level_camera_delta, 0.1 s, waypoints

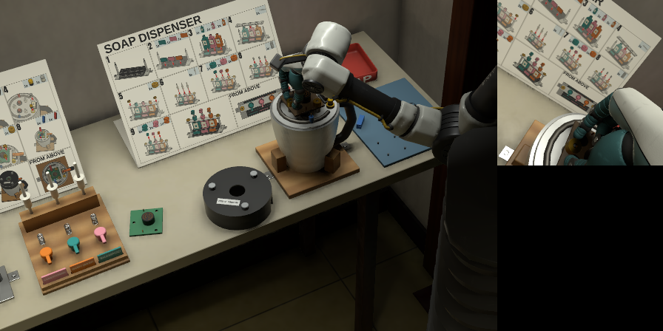R 6 1145 1368, -10 99 -6, -43 1 90, 10, tips 14 29 124, 16 65 126, 6 44 71, -9 40 63, -21 39 57. Base. Camera 2150, -5 70 71, 100 7 0

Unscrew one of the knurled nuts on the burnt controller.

R499499500501538499499t501502500i500497500m500499502r499500501l500500502 B500500501
